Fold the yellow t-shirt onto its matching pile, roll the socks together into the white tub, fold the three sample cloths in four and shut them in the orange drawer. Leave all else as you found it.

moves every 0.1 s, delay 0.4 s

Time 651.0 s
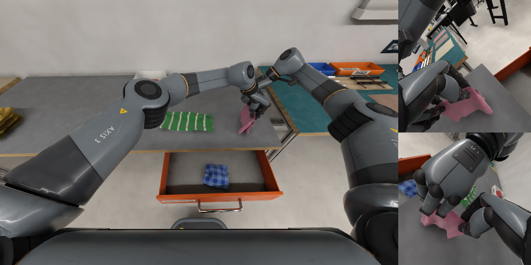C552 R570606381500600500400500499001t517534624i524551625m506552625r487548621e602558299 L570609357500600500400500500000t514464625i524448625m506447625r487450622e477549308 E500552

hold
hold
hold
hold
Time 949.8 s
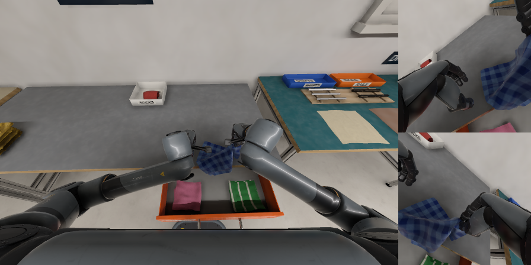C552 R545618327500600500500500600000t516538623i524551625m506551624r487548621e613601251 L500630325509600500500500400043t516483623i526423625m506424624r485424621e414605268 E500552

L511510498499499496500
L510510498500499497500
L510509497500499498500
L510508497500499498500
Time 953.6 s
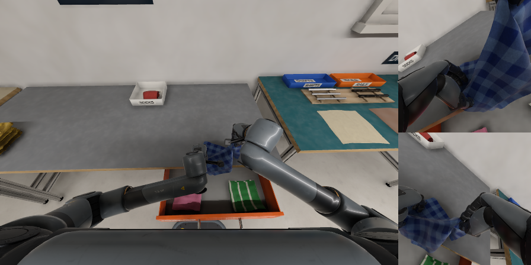C552 R545618327500600500500500600000t516538623i524551625m506551624r487548621e613601251 L514651323514599500504500400042t517483624i526424625m506424624r485424621e423613263 E500552

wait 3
L500502500
L500503500
L500504500
L500505500
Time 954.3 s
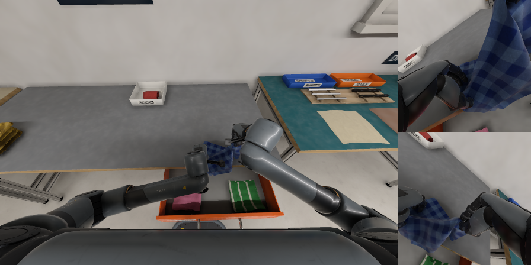C552 R545618327500600500500500600000t516538623i524551625m506551624r487548621e613601251 L514651323513599500504500400042t517483624i526424625m506424624r485424621e425613264 E500552

L500504499m500499501
hold
Lm500499501
hold
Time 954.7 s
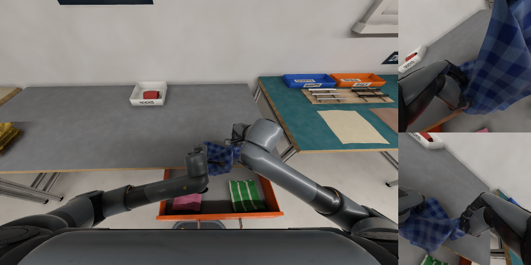C552 R545618327500600500500500600000t516538623i524551625m506551624r487548621e613601251 L514652323513599501504500400042t517483624i526424625m506425624r485424621e425613264 E500552

L500503499t500499499m500498502
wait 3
Lt500497501i500504500m500503501r500503500
L500503500t500496500i500505500m500505500r500505500
Lt500496500i500505500
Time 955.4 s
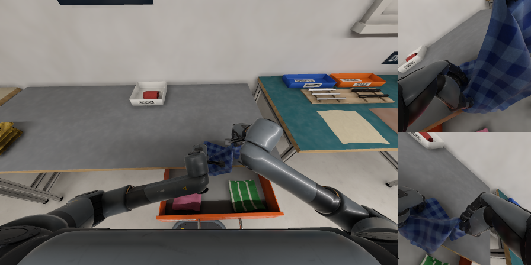C552 R545618327500600500500500600000t516538623i524551625m506551624r487548621e613601251 L514652323513599501504501400041t517482623i526424625m506425624r485424621e425613264 E500552

Lt500496500i500505500m500505500r500504500
Lt500496500i500505500m500504500r500504500
Li500505500m500504500r500504500
Lt500496500i500505500m500504500r500504500
Lt500496500i500505500m500504501r500504500
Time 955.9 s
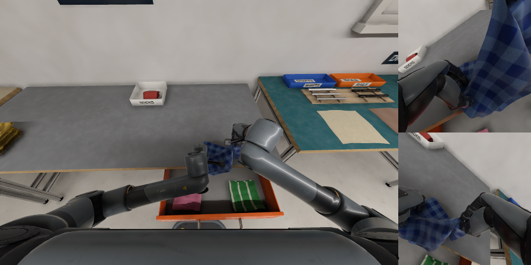C552 R545618327500600500500500600000t516538623i524551625m506551624r487548621e613601251 L514652323513599501504501400034t517479623i526429625m506428624r485428621e425613264 E500552

Lt500496500i500505500m500504501r500504500
Lt500496500i500505500m500504501r500504500
Lt500496500i500505500m500504500r500504500
Lt500496500i499505500m500504500r500504500
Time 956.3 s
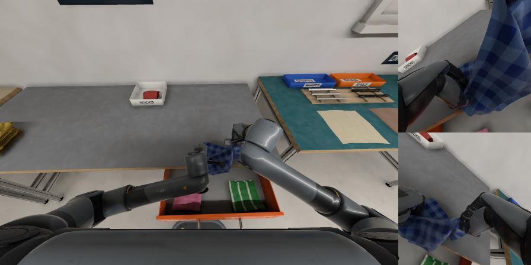C552 R545618327500600500500500600000t516538623i524551625m506551624r487548621e613601251 L514652323513599501504500400025t517475623i525435625m506432624r486433621e425613264 E500552

Lt500496500i499506500m500504501r500504500
L499503499t500496500i499506500m500504501r500504500
Lt500496500i499506500m500504501r500504500
L500504499t500496500i499506499m500504501r500504500
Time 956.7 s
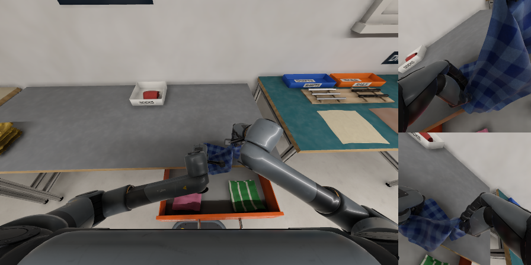C552 R545618327500600500500500600000t516538623i524551625m506551624r487548621e613601251 L514652323513599501504500400014t517470623i525441625m506437624r486438621e425613264 E500552

Lt500495500m500504501r500505500
L500503499t500495500m500504501r500505500
L499503499t500494500i500503499m500504501r500505500
Lt500498499m500504500r500505500
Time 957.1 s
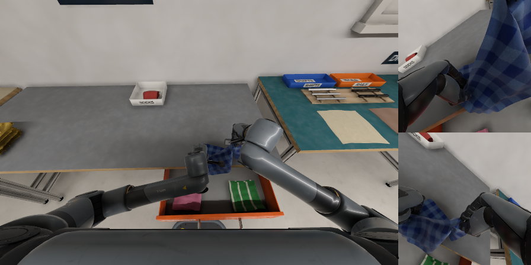C552 R545618327500600500500500600000t516538623i524551625m506551624r487548621e613601251 L514652323513599501504500400003t517466624i524448625m506443624r487443621e425613264 E500552

Lt500494499m500501500
Lt501487496i499507497m500502499
Lt502481494i499510496m500503498
Lt502480493i499512495m500504498
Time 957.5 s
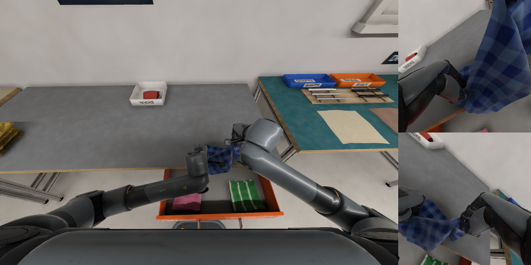C552 R545618327500600500500500600000t516538623i524551625m506551624r487548621e613601251 L514652323513599501504500400000t517464625i524449625m506449625r487449621e425613264 E500552

hold
hold
hold
hold
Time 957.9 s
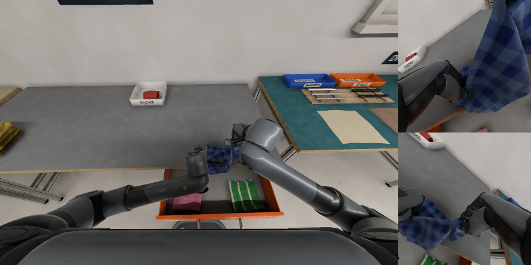C552 R545618327500600500500500600000t516538623i524551625m506551624r487548621e613601251 L514652323513599501504500400000t516463624i524449625m506449624r487452621e425613264 E500552

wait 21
R500500501 L497497500499500501500
R499500503500499501500 L494491501
R499499504 L492486503500501501500
R500498503500498500500 L491483503t502483494i499511496m500504498
R500499503 L490481504500501501500t502488496i499508497m500503499
R499500504500499500500 L490481504500501502500t501490497i499507497m500502499
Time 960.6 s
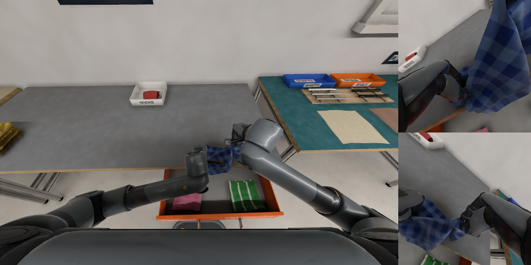C552 R545618327500600500500500600000t516538623i524551625m506551624r487548621e613601251 L513651323512599500504499400000t516462624i524449625m506449624r487452621e425613264 E500552

R499500504 L489481505500501502500
R499499504500499500500 L488481506500501502500
R499499504 L488480507500502503500e492491510
R498500505 L488480508500502503500
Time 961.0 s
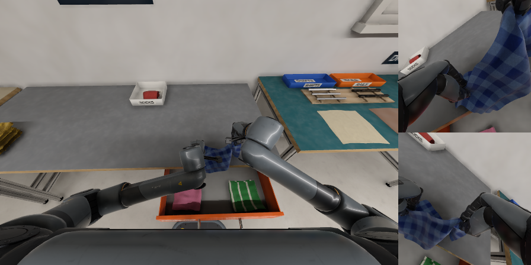C552 R545617329500600500498500600000t516538623i524551625m506551624r487548621e613601252 L510645324511599500503499400000t516463624i524449625m506449625r487452621e422611265 E500552

R498500505 L489480509500502503500
R499500504500499500500 L490480508499501503500
R499500504 L491480508500501503500
R499500504500499500500 L493481507500502503500
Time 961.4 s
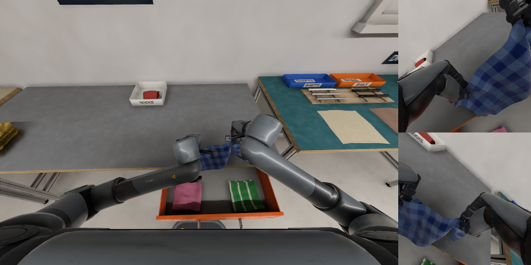C552 R545617331500600500497500600000t516538623i524551625m506551624r487548621e612601253 L504636327508600500501500400000t516464624i524450625m506449624r487452621e419608268 E500552

R499500504 L494483507500502502500
R499500504 L494483507500502502500
R499500503 L496486505500501502500
R500500502500499500500 L497488504500501502500
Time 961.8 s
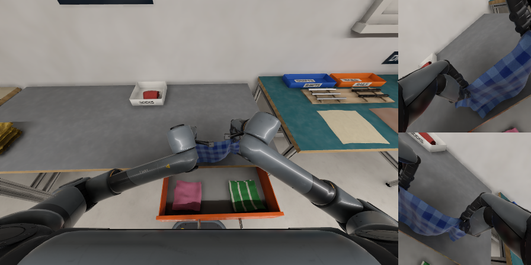C552 R544617333500600500496500600000t516538623i524551625m506551624r487548621e612601255 L500627331504600499499500400000t516464624i524450625m506449624r487452621e418605271 E500552

L499493503
hold
hold
hold
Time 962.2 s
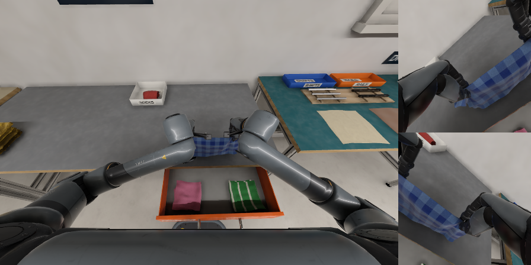C552 R544617334500600500495500600000t516538623i524551625m506551624r487548621e611601256 L497621334500600499496499400000t516464624i524450624m506449624r487452621e418603275 E500552

hold
hold
hold
hold
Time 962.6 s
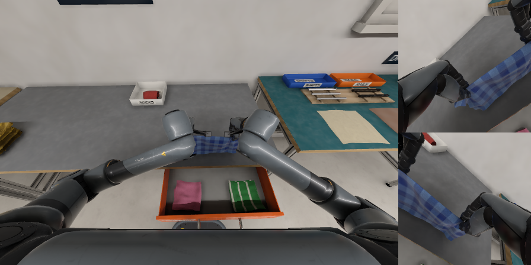C552 R544617335500600500495500600000t516538623i524551625m506551624r487548621e611601256 L497619334500600499495499400000t516464624i524451624m506449624r487452621e418602276 E500552

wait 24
R499505500 L500505500500501500500
R499510501500499500500 L500510501
R500513502500498500500 L500513502501502500500e494499497
R501514504501498500500 L500514504
R500514505 L500515505
R500514506500499501500 L500514507500501499500
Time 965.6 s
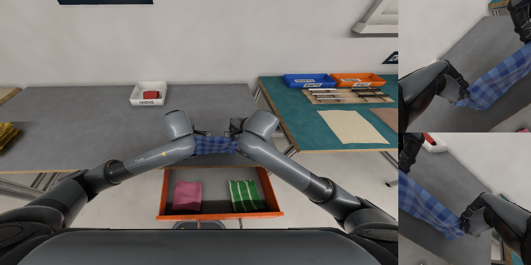C552 R544618335500600500494500600000t516538623i524551625m506551624r487548621e611601256 L497620334500600499495499400000t516464624i524451624m506449624r487452621e418602276 E500552

R500513508 L500513509
R500511511500499500500 L500511511500501500500
R500509515 L500509515
R500508519499500500500 L500508519499500500500
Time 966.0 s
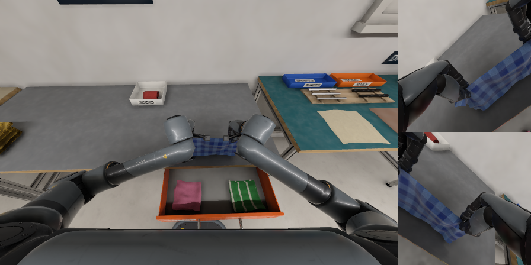C552 R544624336500600500492500600000t516538623i524551625m506551624r487548621e611602254 L497625336499600500493500400000t516464624i524451624m506449624r487452621e416602274 E500552

R500509520498500500500 L500509520498500500500
R500510520498500500500 L500509520498500500500
R500510520498500500500 L500509520498500500500
R500510519498500500500 L500510519498500500500
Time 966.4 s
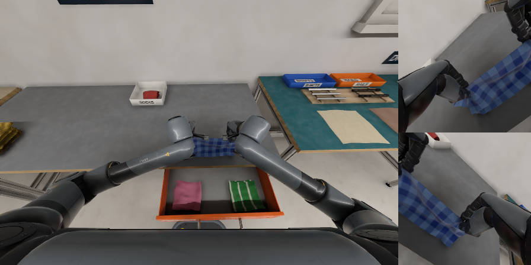C552 R544629341500600500491500600000t516538623i524551625m506551624r487548621e610602256 L497630341500600500491500400000t516464624i524451624m506449624r487452621e417602275 E500552

R500510519498500500500 L500510519498500500500t502488496i499506498m500502499
R500510519498500500500 L500510520498500500500t502488497
R500509520498500500500 L501510520498500500500e507494511
R500509520498500500500 L500509520498500500500
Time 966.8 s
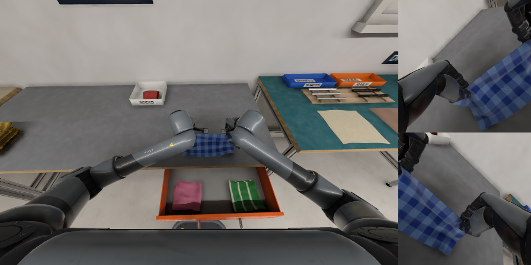C552 R544633350500600496491504600000t516538623i524551625m506551624r487548621e607603262 L497635349499600496491496400000t516463624i524451624m506449624r487452621e420602278 E500552

R501509519498501499500 L499508519497500500500t502486496i499508497m500503499
R500508519498500500500 L500508519t502488496i499507497
R500508518498500500500 L501507518498500500500
R500508516498500500500 L500508516498500500500t502489497m500503499
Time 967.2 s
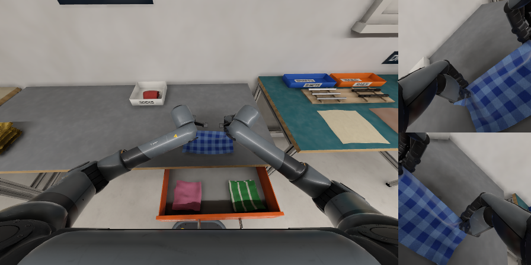C552 R543637358500600493491507599000t516538623i524551625m506551624r487548621e603602268 L497639358499600493491493401000t516463625i524450625m506449624r487452621e423600283 E500552

R500509515498500500500 L500508516498500500500
R500508515498500500500 L500509514498500500500
R500508513498500500500 L500508513498500500500
R500508511498500499500e494495511 L500508511498500500500
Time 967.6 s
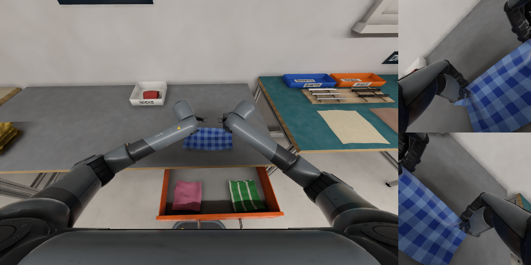C552 R544641366501599489491511599000t516538623i524551625m506551624r487548621e599601274 L497643366499599489491489401000t516462624i524449625m506449625r487452621e428598287 E500552

R500508509 L500507510498500500500
R500506508499500500500 L500506508
R500503505 L500504505
hold
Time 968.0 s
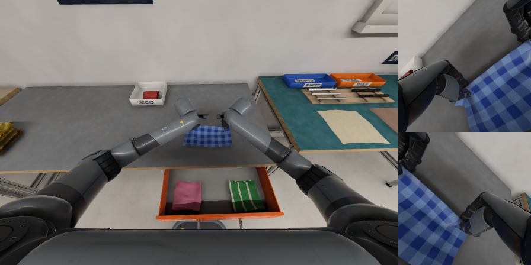C552 R544645373501599485491515598000t516538623i524551625m506551624r487548621e595600279 L497647372498599485491485402000t516462624i524449625m506449625r487452621e432597290 E500552

hold
R500500499
hold
hold
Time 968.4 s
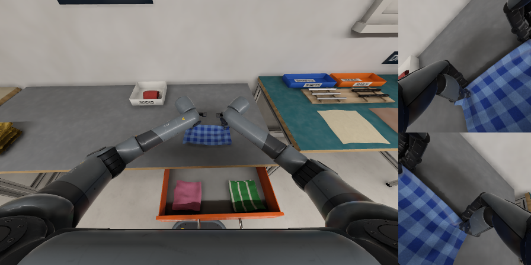C552 R544648376501599483491517598000t516538623i524551625m506551624r487548621e593599282 L497650376498599483491483402000t516462624i524449625m506449625r487452621e435595292 E500552

hold
hold
R501500500
hold
hold
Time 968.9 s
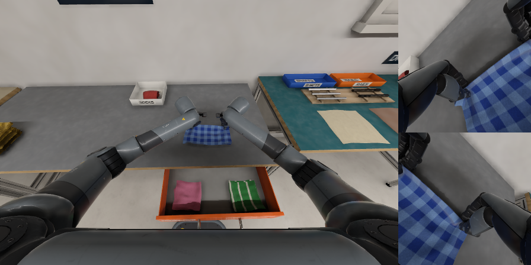C552 R544648376501599483491517598000t516538623i524551625m506551624r487548621e593599282 L497650376498599483491483402000t516462624i524449625m506449625r487452621e435596292 E500552

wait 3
R500500501t502512496i499492497m500498499r500502500 L500499501t502492497i500505498m500501499r500498500
R500500503t501501499i500503500m500507500r499508501 L500499503t501501499i500495501m500492500r499491501
R499500505t501489500i501515500m500512500r498518501 L500500505t501512500i501487501m500489499r498482501
R499500505t501484501i502518500m500517500r498522501 L500500506499500500500t501515500i502481500m500485500r498478501
R499499506i502517500m500514501r499515500 L500500506t500513500m500486500r499486500
R500499507i501508499r499507499 L500499506r499493499
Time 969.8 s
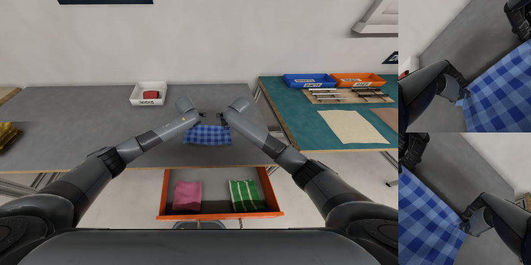C552 R544648376501599483491517598000t516538623i524551625m506551624r487548621e593599283 L497650376498599483491483402000t516462624i524449625m506449625r487452621e435595292 E500552

R500499506499501500500 L500499506
R500500506m500501500 L500499506m500499500
R500499506 L500500506
R500499506i500500501 L500500506
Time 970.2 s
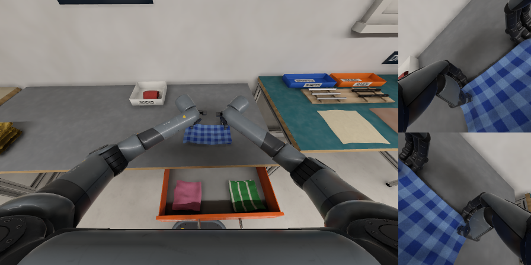C552 R544648378501599483491517598027t517525624i525569625m506568624r485570622e592598284 L497650378498598482491482402026t517475624i525432625m506433625r485430622e437594294 E500552

R500500505 L501499505
R500500504 L500499504
L500500502
hold
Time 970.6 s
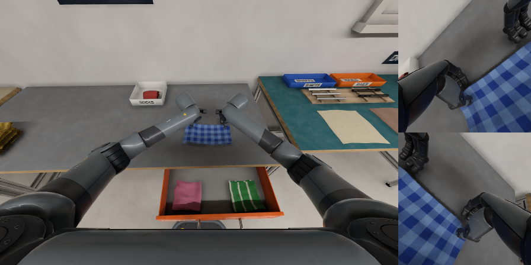C552 R544648381501598482492518598033t517522624i526571624m506571625r485571621e590597286 L497649381498598482492482402032t516477624i526429625m506429625r485429621e439593295 E500552

hold
hold
R500491501502498500500 L499491501501501500500
R501482502503496500500 L499482502503503499500
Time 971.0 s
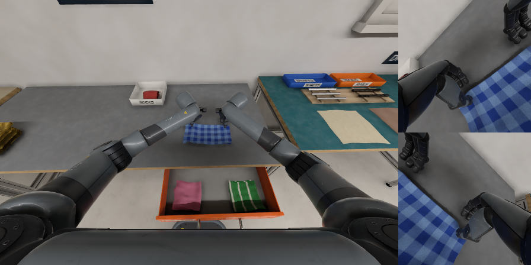C552 R544648383501598482492518598033t517522624i526571625m506571625r485571621e589596288 L497649383498598482492482402032t516477624i526429625m506429625r485428621e440592296 E500552

R501477503504495500500 L499477502504505499500
R501479503504495500500 L499480501503505500500
R501487502502497500500 L499488502
L500496501
hold
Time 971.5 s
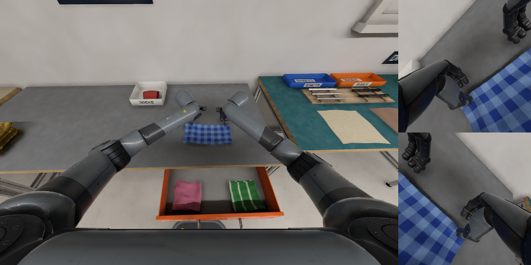C552 R544644383502599485489516598033t517522624i526571625m506571625r485571621e590596287 L497646383498599485489485402032t516477624i526429625m506429625r485428621e438592296 E500552

R500500500
R499499499500499500500t500499500i500502500m500502500r500502500 Lt500502500i500498500m500498500r500498500
R499498497501496500500t500493500i501507500m500508500r499507500 L500498499501503499500t500507500i501493500m500493500r499493500
R500497494501493500500t500492500i501508500m500509500r499508500 L501497498501507499500t500509500i501491500m500491500r499492500e492496500
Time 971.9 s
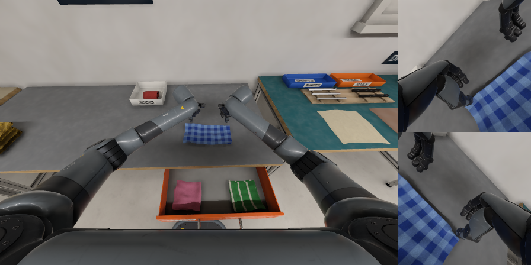C552 R544638384502599488484512598033t517522624i526571625m506571625r485571621e592595288 L496640384498599487485487402032t516477624i526429625m506429625r485428621e436591296 E500552

R500496492501491500500 L501496497501510500500
R499495492501490501500r500503500 L501495497501511500500m500497500
R499495491501489501500 L501495497501512500500
R498495490501487501500t500499500 L501495497502513499500
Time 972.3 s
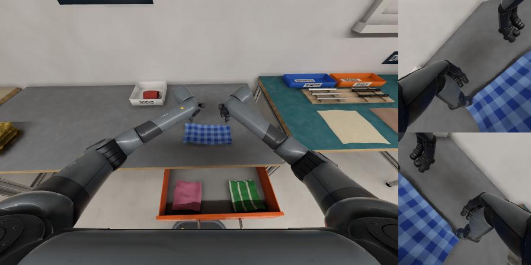C552 R544638384503599489482512598037t517520624i526574625m506574625r485574621e592594287 L497640384498599488483488402037t516480624i526426625m506426625r485426621e436591296 E500552

R498495489501486501500 L503495497502513499500
R498495489501486501500 L503496496501514499500
R497495488501485501500 L503496496501515499500
R496496487501484501500 L503496496501516499500
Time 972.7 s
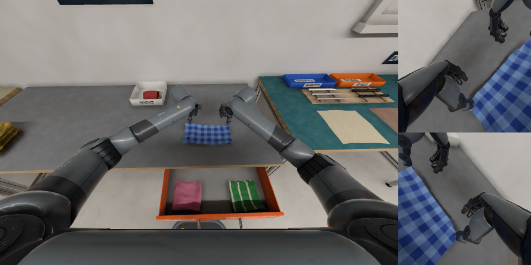C552 R544636381504600491467510594049t517514624i526579625m506580625r484580621e596594285 L497638383496599490468489406050t516486624i527420625m506420625r484420621e432589296 E500552

R496497487501484501500 L504496496501516499500
R496497487500484501500 L504497496501516499500
R496497486500483501500 L505498496501517499500
R496498486501483501500 L505499496501517499500
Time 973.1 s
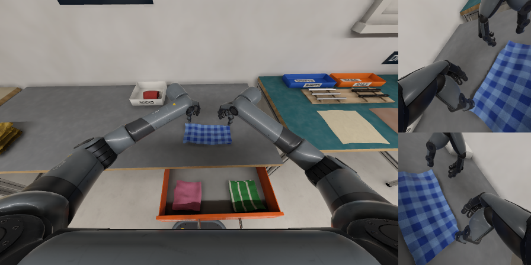C552 R543634376504600494448508585050t517514624i526579625m506580625r484580621e601593282 L498637382496600493449492415050t516486624i527420625m506420625r484420621e429588296 E500552

R495500486501484502500 L505499496501517498500
R495500487500484502500 L505500496501517498500
R494500487500484501500 L506500496501516499500
R493500487501484501500 L507500496500516499500
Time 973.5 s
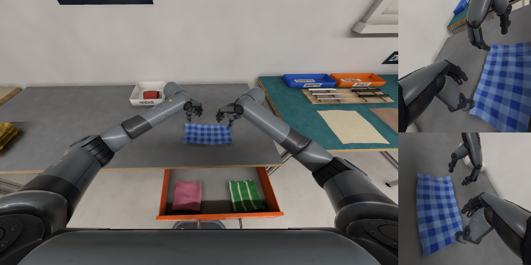C552 R541633370505600496428506569050t517514624i526579625m506580625r484580621e604592281 L500635380496600496429494430050t516486624i527420625m506420625r484420621e428586297 E500552

R492501487500485502500 L507501496500515499500
R493501488500485502500 L508501497500515499500
R493501489500486501500 L507501497500514499500
R493502489500487501500 L507501497500513499500
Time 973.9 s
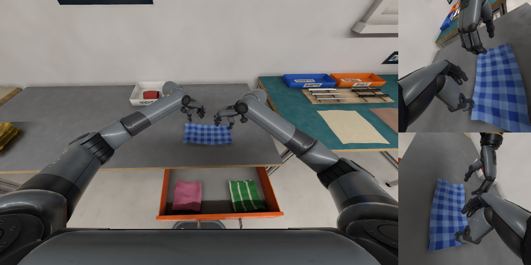C552 R539633364503600499413504550050t517514624i526579625m506580625r484580621e606591279 L502635378497600499414497450050t516486624i527420625m506420625r484420621e429585298 E500552

R493502489500488501500 L507502497500512499500
R493502490500489501500 L507502498500511499500
R493502492499490501500 L506502497500510499500
R495502493499492501500 L505502498500508499500
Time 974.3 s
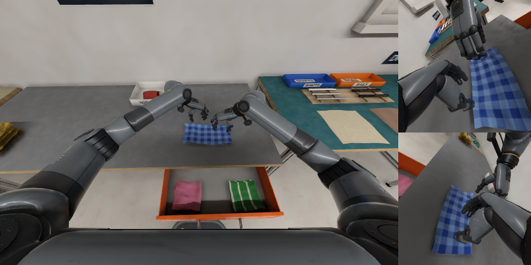C552 R535633359501600500404501529050t517514624i526579625m506580625r484580621e606590280 L505636377499600499404499470050t516486624i527420625m506420625r484420621e432583300 E500552

R497500496500495500500 L503501499500505499500
hold
R500500500500500500500
R500500500
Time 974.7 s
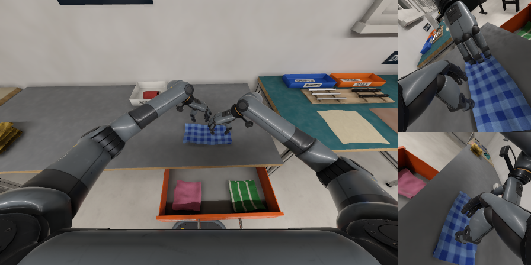C552 R532634355500600500401500512050t517514624i526579625m506580625r484580621e605591281 L508637376500600499401500487050t516486624i527420625m506420625r484420621e437582302 E500552

R499500500 L501500500
R496502500 L503502500500501501500
R492505500500499500500 L506505500
R489507500 L508507501500502500500
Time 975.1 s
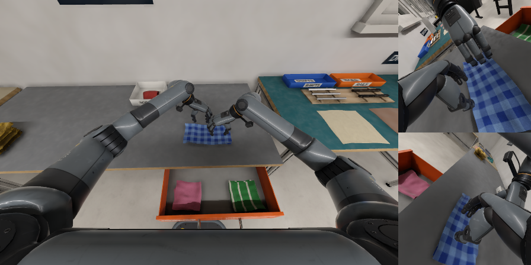C552 R532635354500600500400500508050t517514624i526579625m506580625r484580621e605591281 L509637376501600499400501491050t516486624i527420625m506420625r484420621e438582302 E500552

R487508500500499500500 L509509501500503500500
R486509500500498500500 L511509501501504500500
R486509499500498500500 L512509501501504500500
R486509499500498500500 L511509501500503501500
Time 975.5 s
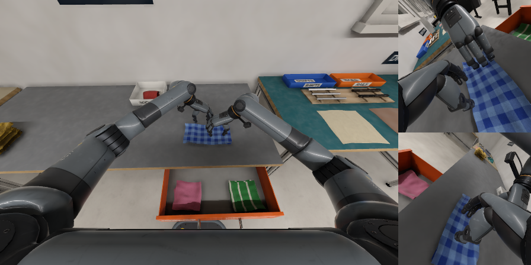C552 R529636354500600500400500507050t517514624i526579625m506580625r484580621e604591281 L511638376500600499400500493050t516486624i527420625m506420625r484420621e440581303 E500552

R487508500 L510509500500503501500
R488507500500499500500 L509507500500503500500
R491506499500499500500 L507505500501502500500
R494503499 L504503500501501500500
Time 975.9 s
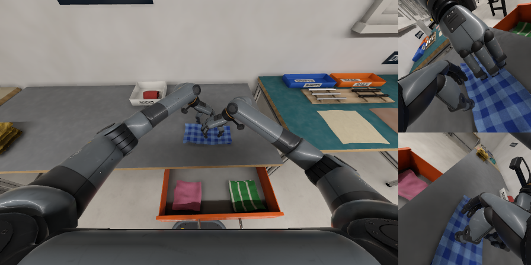C552 R523640353500600499400500505050t517514624i526579625m506580625r484580621e600593283 L516642376500600500400500498050t516486624i527420625m506420625r484420621e446581304 E500552

hold
hold
hold
R500503501500499500500 L499503500
